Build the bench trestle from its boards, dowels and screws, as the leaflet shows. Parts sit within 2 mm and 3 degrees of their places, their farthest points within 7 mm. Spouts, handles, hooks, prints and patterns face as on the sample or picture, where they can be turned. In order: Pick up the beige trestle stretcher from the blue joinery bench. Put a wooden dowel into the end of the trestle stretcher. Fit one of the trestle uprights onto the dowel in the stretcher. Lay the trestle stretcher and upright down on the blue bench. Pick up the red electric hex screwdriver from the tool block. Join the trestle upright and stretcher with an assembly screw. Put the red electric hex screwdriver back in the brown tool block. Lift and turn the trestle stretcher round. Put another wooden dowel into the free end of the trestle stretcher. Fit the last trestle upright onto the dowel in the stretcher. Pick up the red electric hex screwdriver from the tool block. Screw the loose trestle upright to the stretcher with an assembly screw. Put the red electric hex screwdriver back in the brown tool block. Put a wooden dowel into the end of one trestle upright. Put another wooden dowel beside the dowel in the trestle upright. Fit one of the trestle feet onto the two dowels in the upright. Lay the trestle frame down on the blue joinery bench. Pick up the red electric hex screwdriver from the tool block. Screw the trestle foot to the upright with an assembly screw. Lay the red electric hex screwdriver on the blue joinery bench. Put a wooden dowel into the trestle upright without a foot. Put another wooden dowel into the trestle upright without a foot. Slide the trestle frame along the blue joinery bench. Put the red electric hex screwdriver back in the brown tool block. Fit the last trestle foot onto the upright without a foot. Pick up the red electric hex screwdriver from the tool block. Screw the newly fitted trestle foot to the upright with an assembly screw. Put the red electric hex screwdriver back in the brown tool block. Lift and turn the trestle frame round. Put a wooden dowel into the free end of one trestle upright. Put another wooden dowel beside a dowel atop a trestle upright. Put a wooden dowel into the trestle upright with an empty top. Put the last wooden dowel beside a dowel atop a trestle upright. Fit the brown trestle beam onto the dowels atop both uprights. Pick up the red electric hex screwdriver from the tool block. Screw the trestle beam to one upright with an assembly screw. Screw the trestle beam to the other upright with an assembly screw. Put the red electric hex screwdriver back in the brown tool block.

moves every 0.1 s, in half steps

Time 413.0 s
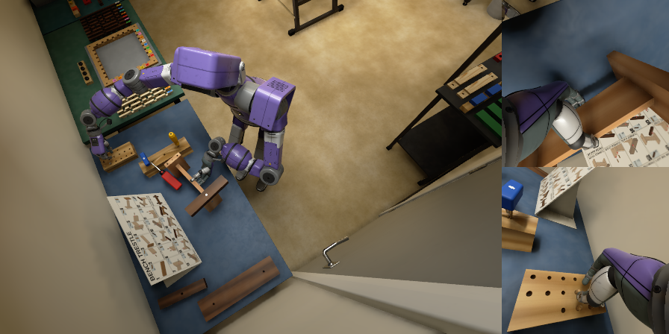C568 R297807393500600500501500400007t515531625i516562625m506544574r490540566e353742457 L415804352430501428498400501063t515491624i521413626m504413625r487413622e509785356

R502528501
R500522500
R500512500
hold
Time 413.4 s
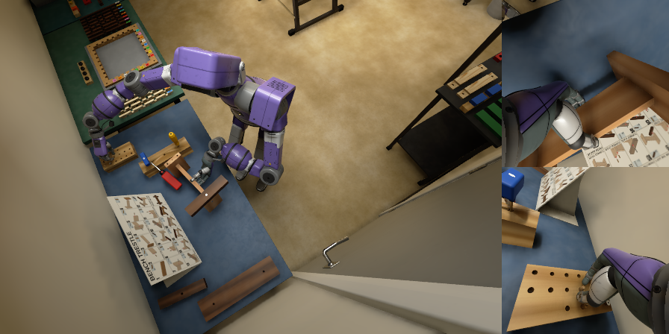C568 R297811393500600500501500400007t515531625i516562625m506544574r490540566e353745456 L415804352430501428498400501063t515491624i521413626m504413625r487413622e509785356

hold
Rt500503500i500498500
Rt500505500i500496500
Rt500505500
Rt500501500i500499500
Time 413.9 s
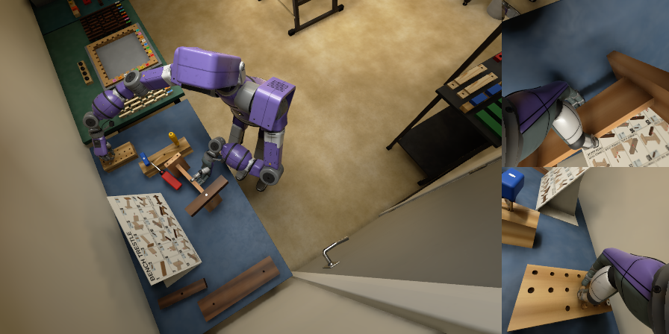C568 R297811393500600500501500400001t515536625i516559625m506544574r490540566e353745456 L415804352430501428498400501063t515491624i521413626m504413625r487413622e509785356

Rt500505499i500496499m500500499r500500499
Rt500501500i500499500m501500500r500500501
Rt500503499i500498499r500499500
Rt501506498i501495498m500500497r500500498
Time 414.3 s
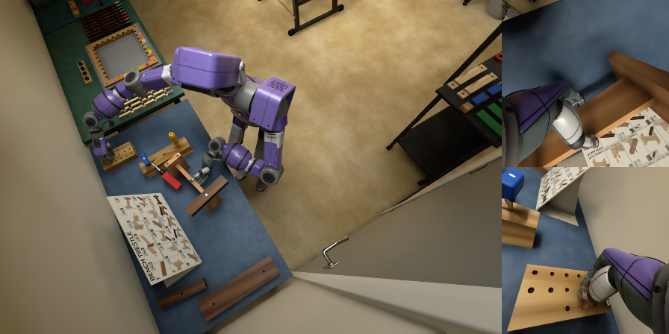C568 R297811393500600500501500400000t515537624i516558625m507544574r490540566e353745456 L415804351430501428498400501063t515491624i521413626m504413625r487413622e509785356

Rr500500497
Ri501495499m500500497r500500497
Rm500500497r500500497
Rm500500497r500500497
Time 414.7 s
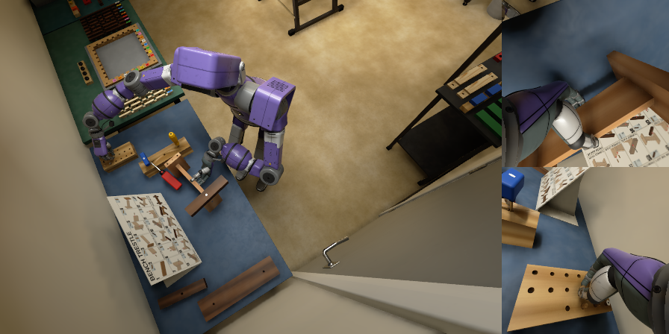C568 R297811393500600500501500400000t515538624i516557625m506544570r490540562e353744456 L415804352430501428498400501063t515491624i521413626m504413625r487413622e509785356

Rm500500497r500500497
hold
Rt500506498i500495498m500500497r500501498
hold
hold
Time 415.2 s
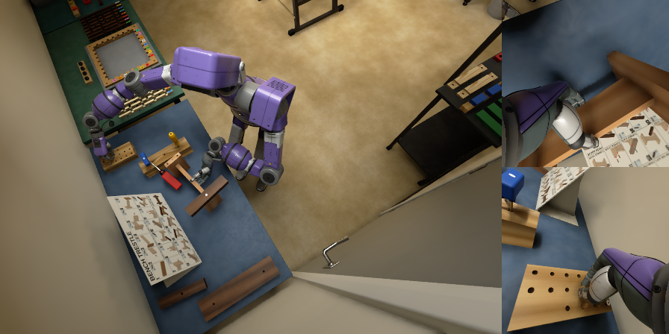C568 R297811393500600500501500400000t515538624i516557625m506544566r490541559e353744456 L415804352430501428498400501063t515491624i521413626m504413625r487413622e509785356

R500490500m500500498r500501499
R500480500
R499474502
R499472502
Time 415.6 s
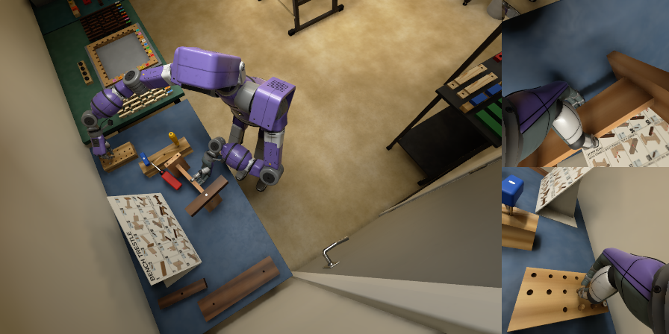C568 R297808393500600500501500400000t515538624i516557625m507544565r490542558e353743457 L415804351430501428498400501063t515491624i521413626m504413625r487413622e509785356

R500464500
R505454498501498498500
R529450493501486498500
R553446485500476500500
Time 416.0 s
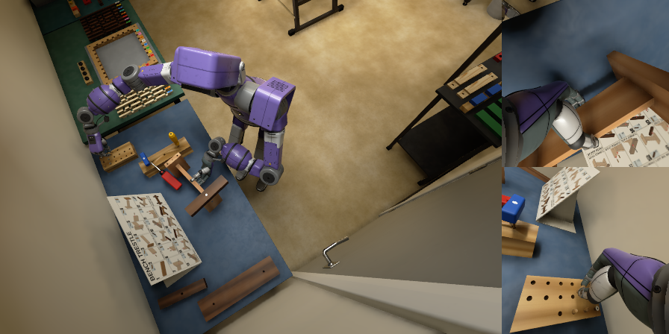C568 R299799392500600501505501400000t515538624i516557625m507544564r490542558e352739460 L415804351430501428498400501063t515491624i521413626m504413625r487413622e509785356

R571450481500468500500
R579454479500464500500
R585456477499464497500
R589456477499464497500e500480513
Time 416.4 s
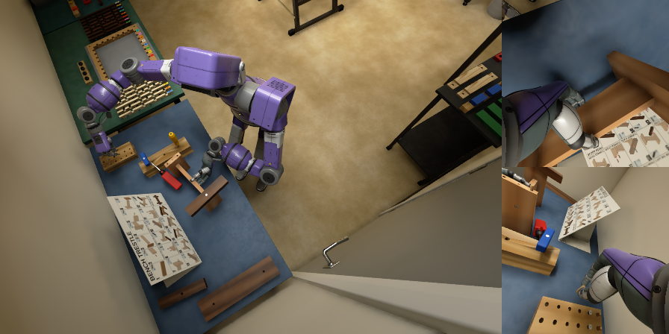C568 R314790388499600501526501404000t515538624i516557625m507544564r490542558e352734466 L415804352430501428498400501063t515491624i521413626m504413625r487413622e509785356

R590460475501464498500e499482506
R595460475500462500500
R595464474498462499500
R595464475499464497500
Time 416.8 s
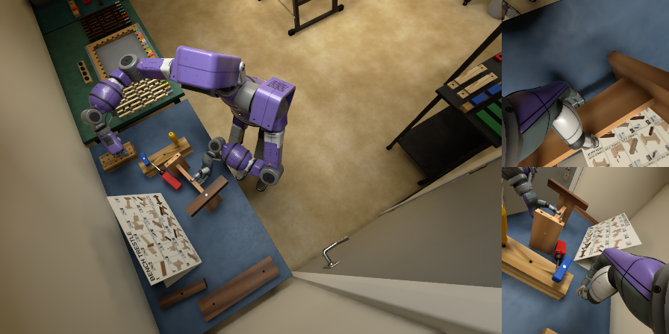C568 R336780382499600500554501416000t515538624i516557625m507544564r490542558e352731467 L415804352430501428498400501063t515491624i521413626m504413625r487413622e509785356

R599466476501464498500
R600468478501464498500
R600468483499464497500
R602470486499464497500
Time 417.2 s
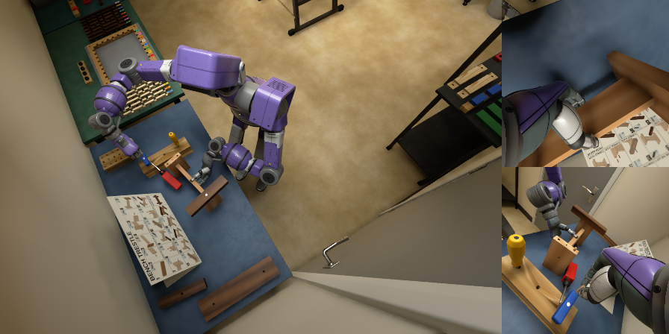C568 R357773378500600500575501433000t515538624i516557625m507544564r490542558e351732462 L415804351430501428498400501063t515491624i521413626m504413625r487413622e509785356

R602476491501464498500
R602480495501464498500
R603484503501464498500
R601488506500464500500
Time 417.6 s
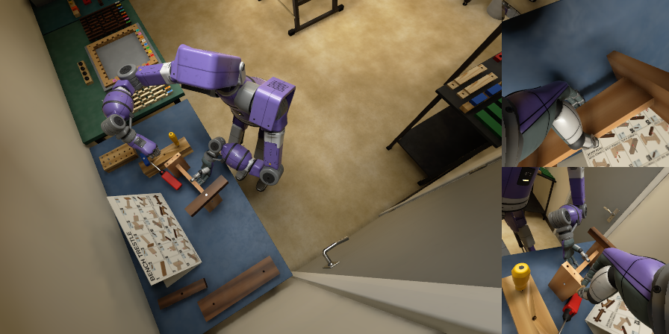C568 R379768377500600501590501455000t515538624i516557625m507544564r490542558e351735455 L415804351430501428498400501063t515491624i521413626m504413625r487413622e509785356

R595496509498466499500
R577506509499472497500t501505499i501494498r500501499
R548522507501482498500
R517532502
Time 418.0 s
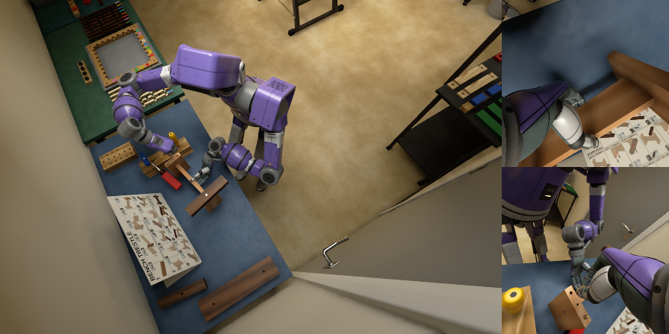C568 R395770378500600500597501475000t515538624i516557625m507544564r490543557e351739449 L415804351430501428498400501063t515491624i521413626m504413625r487413622e509785356

R502524501
hold
hold
hold
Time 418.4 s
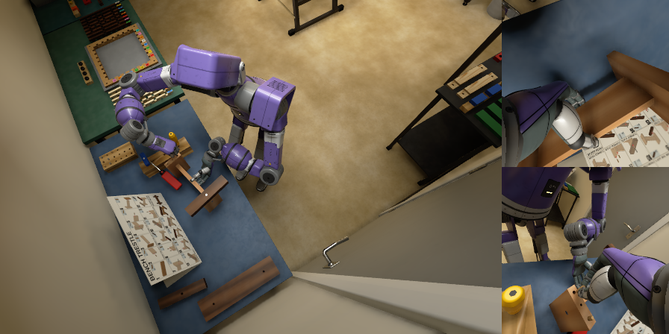C568 R396773378500600501597500475000t515538624i516557625m507544564r490543557e351740449 L415804352430501428498400501063t515491624i521413626m504413625r487413622e509785356

R502510501
R504518500
R504520502
R502516501
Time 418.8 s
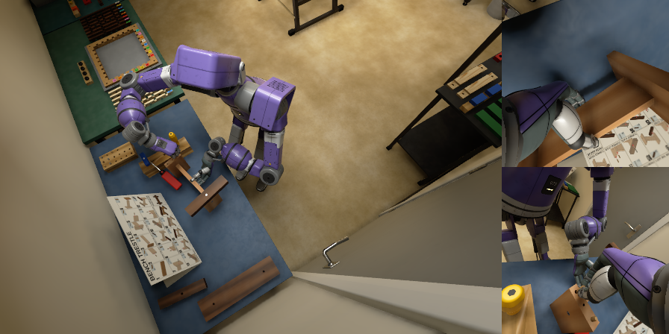C568 R396776379500600501597500475000t515538624i516557625m507544564r490543557e352741450 L415804351430501428498400501063t515491624i521413626m504413625r487413622e509785356

R500514500
R500512500
R502508501
hold
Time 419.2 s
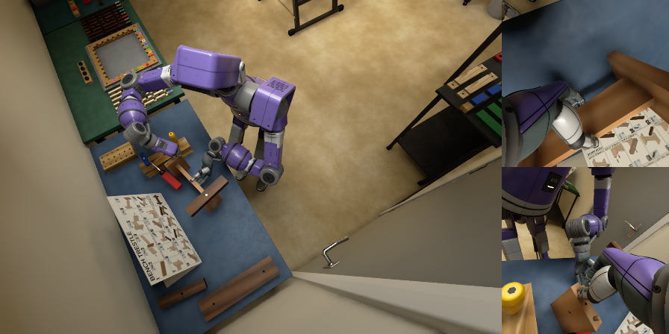C568 R396778378500600500597500475000t516538624i516556624m507544564r490543557e352741450 L415804351430501428498400501063t515491624i521413626m504413625r487413622e509785356

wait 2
R500502500t500503499i500498500
Rt500499500i500499500
Ri500501500
Rt500498500i500502500
Rt500498500i500503500
Rt500498500
Rt500496500m500500502r500499502
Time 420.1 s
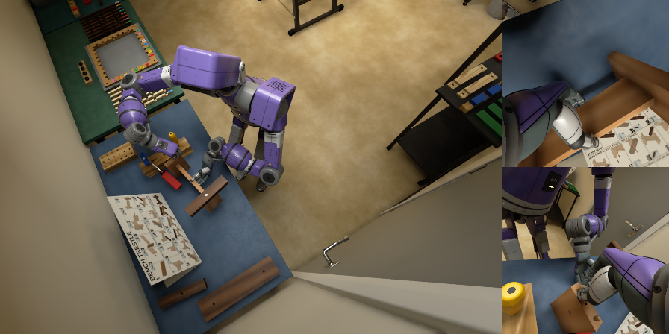C568 R396778378500600501597500475002t515535624i516559625m507544564r490543557e352742450 L415804352430501428498400501063t515491624i521413626m504413625r487413622e509785356

Ri499501500m500499505r500499505
Ri499502501m500500504r500498506
Rm500500502r500499505
Rm500500502r500499504
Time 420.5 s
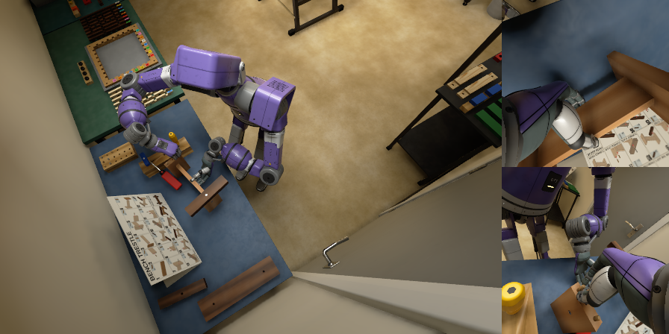C568 R396778378500600501597500475006t515532624i515562626m507544568r490541563e352742450 L415804352430501428498400501063t515491624i521413626m504413625r487413622e509785356

hold
R502492501m500500502r500500502
R504476500m500500502r500500501
R510472498m500500502
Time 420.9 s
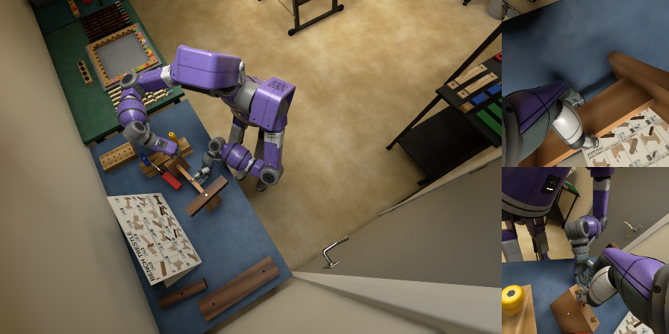C568 R397775378500600500597500475006t515532624i515562626m507543571r490540566e352741450 L415804352430501428498400501063t515491624i521413626m504413625r487413622e509785356

R520482497m500500502
R520498497i500501500m500500502
R511510497m499500502
R503518499
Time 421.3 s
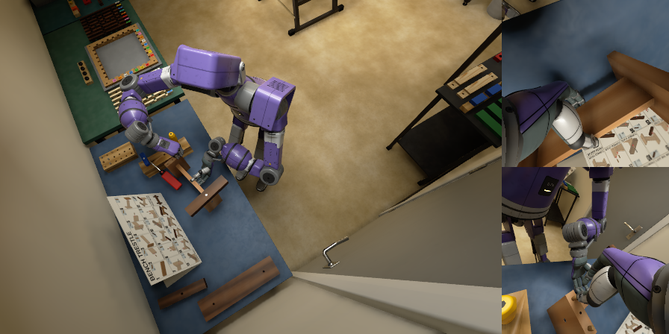C568 R400775378500600501597500475006t516531624i515562626m506543573r490540566e352741448 L415804351430501428498400501063t515491624i521413626m504413625r487413622e509785356

R500520500
R500522500
R500524500
R502528501
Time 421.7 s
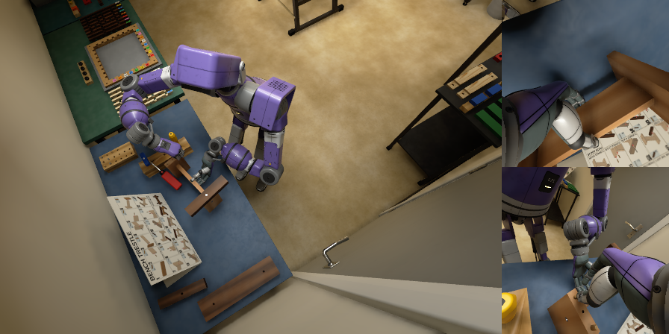C568 R400777378499600500597501475006t516532624i515563626m506543574r490540566e352742448 L415804352430501428498400501063t515491624i521413626m504413625r487413622e509785356

R502530501t499499501e501502507
R501532503
hold
hold
hold
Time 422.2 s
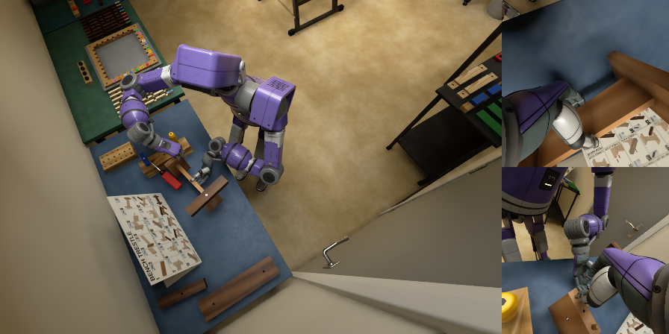C568 R399778378498600500597502475005t515533624i515563626m506543574r490540566e352741448 L415804352431500428498400501063t515491624i521413626m504413625r487413622e509785356

R501518498t499497502
R501504498
R500486500
R500470500 L502496501
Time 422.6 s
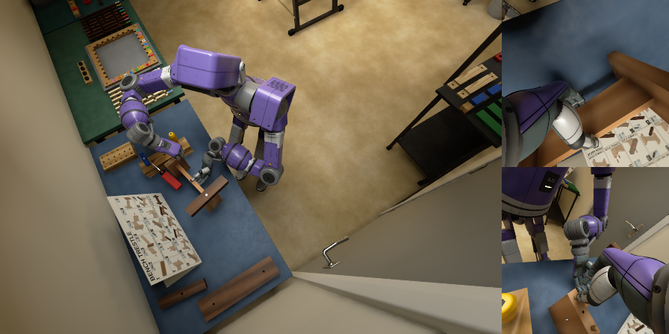C568 R400777378499600501597501475007t514531625i515563626m506543574r490540566e352741448 L415804352430501428498400501063t515491624i521413626m504413625r487413622e509785356

R500464500 L511492506
R500470500t501501499 L524490510
R502484501 L536490513
L540492510
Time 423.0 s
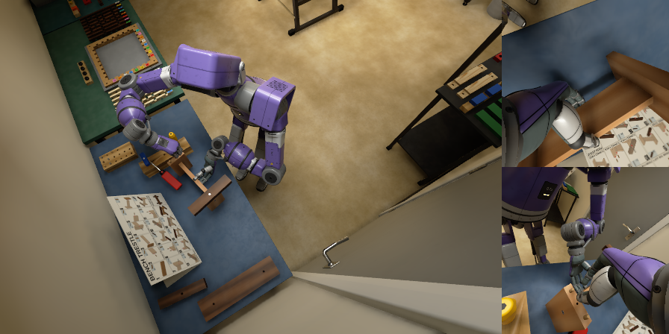C568 R400771378500600501597500475007t515531625i515563626m506543574r490540566e351739447 L419803353430501428499400501063t516491624i521413626m504413625r487413621e513785356

L538494497
R499500502 L536496483
L532496469t500447482i500534494r501509500
R500500500 L527496462
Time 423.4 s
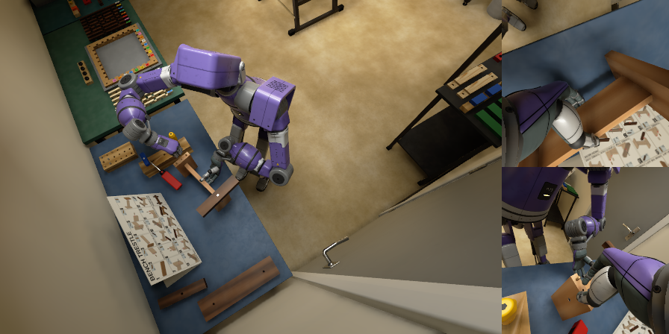C568 R400771378500600501597500475007t515531624i515563626m506543574r490540566e351739447 L426802351430501428499400500063t517490624i521412626m504413625r487413622e521782354

L524496459
L524498459
L525498461496500498500
L525498461
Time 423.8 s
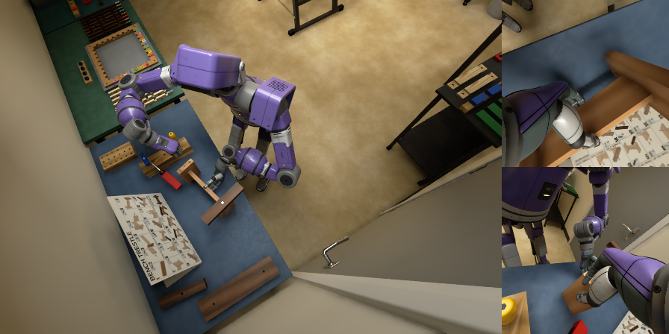C568 R400771378500600501597500475007t515531624i515563626m506543574r490540566e351739447 L432802342430500428499400501063t517490624i521412626m504412625r487413622e529778350

L525496461
L525496461
L524498459
L523498453
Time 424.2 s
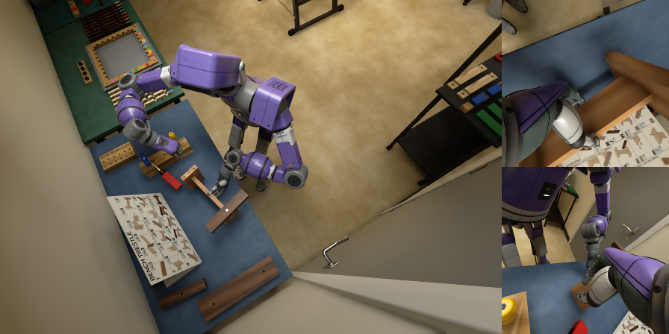C568 R400771378500600501597500475007t515531624i515563626m506543574r490540566e351739447 L437802333430500428499400501063t517490624i521412626m504412625r487413622e536772347

L520498445t499448482r501509500
L518498441
L514498440
L512498439
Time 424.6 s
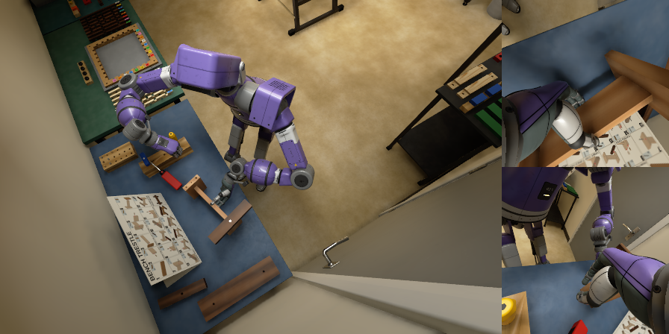C568 R400771378500600501597500475007t515531624i515563626m506543574r490540566e351739447 L441802321430500428499400501063t516490624i521412626m504412625r487413622e542765344

L510502451
L510504464
L504504484
Lt500448482r501508499
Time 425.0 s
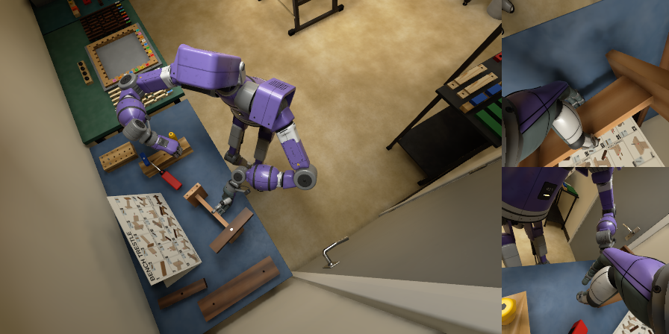C568 R400771378500600501597500475007t515531624i515563626m506543574r490540566e351739447 L443804313430500428498400501063t515490624i521412626m504412626r488412622e544762343

hold
hold
L502498501
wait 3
Ri500501500m500500501
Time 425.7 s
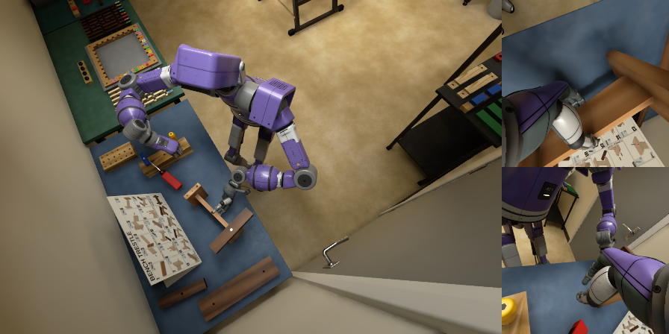C568 R400771378500600501597500475007t515531624i515563626m506543574r490540566e351739447 L443804313431500428499400501063t514490624i521412626m504412626r488412622e544762343

Rt500493502i500510502m500500509r500499503
Rt500478503i499525502m499508528r500497519
Rt500465500i502534500m498533545r498519546
Rt500465496i502531496m498557540r497552552
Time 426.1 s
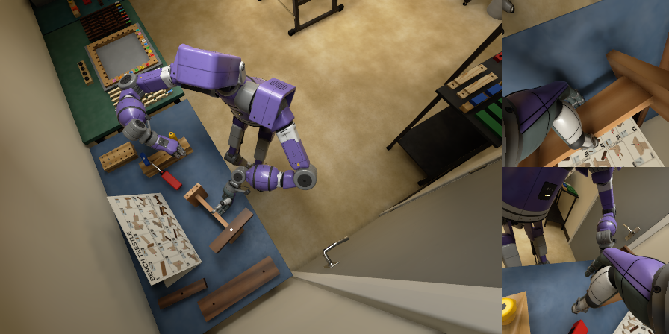C568 R400771378500600501597500475057t515505627i516592627m504561613r489545601e351739447 L443804313431500428498400501063t514490624i521412626m504412626r488412622e544762343

Ri506519496m499547523r498566534
Ri503509497m500530505r500542511
Ri503506498m500514499r500520498
Rr500509498
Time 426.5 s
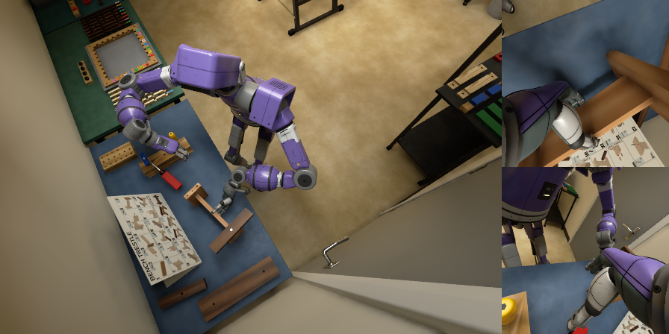C568 R400771378500600501597500475096t515488623i520601626m504604625r488601622e351739447 L443804313431500428498400501063t514490624i521412626m504412626r488412622e544762343

hold
hold
Lt502448482r501509500
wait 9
R497504494503488504500t500504501i500502499m500498500r500499500
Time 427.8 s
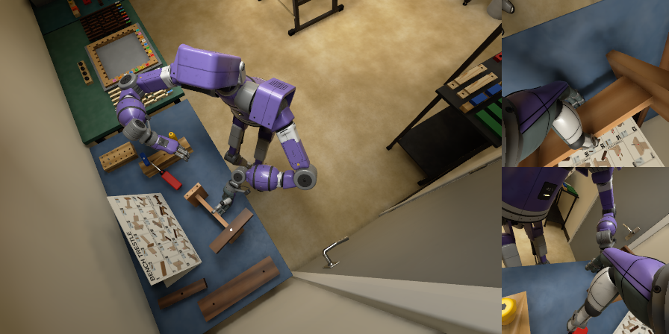C568 R399771378500600501597501476096t515488623i521601626m504606625r488607621e351739447 L443804313430500428498400501063t515490624i521412626m504412626r488412622e544762343

R494508490503474506500t500513502i500496500m500492501r500493500
R492512485504466509500t500518502i500491500m500487501r500488500
R491514484506466510500t500514501m500487500r500488500
R489514483506464510500t500504500m500489500r500488500
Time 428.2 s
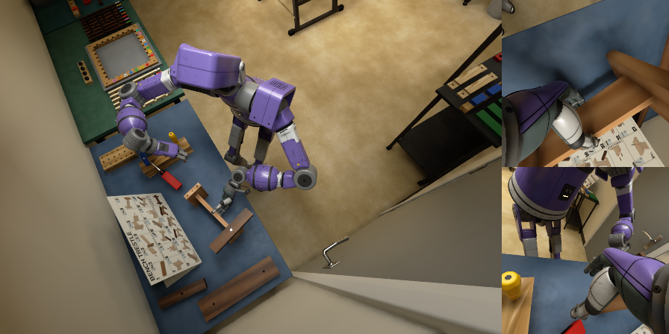C568 R397773374493600504600507500072t515505625i520592626m504592625r488594622e352742437 L443804313431500428498400501063t515490624i521412626m504412626r488412622e544762343

R491516484506466510500t500502500i501495499m500495500r500495500
R491516484505464512500i501497500m500497500r500495500
R489518483505464512500i500497500r500498500
R488520480505464512500t500503500i500501500e511492454
